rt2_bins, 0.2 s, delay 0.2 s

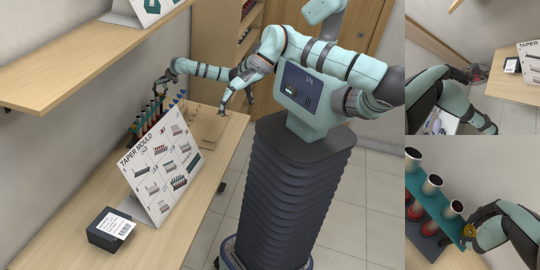R 308 -671 128, 0 1 -100, 74 -67 -1, 20, tips 13 24 104, 20 56 105, 5 57 104. L 438 114 552, 0 0 -100, -100 0 0, 81, tips 13 10 103, 18 -89 104, 3 -90 105. Base. Camera 949 742 1067, -43 -67 -61, -86 51 5

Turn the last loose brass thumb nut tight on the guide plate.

0 128 128 129 129 128 44 235 127 123 130 128 130 129 128 130 129 129 129 128 128 128 128 0 128 128 128 128 128 128 128 128 128 128 128 128
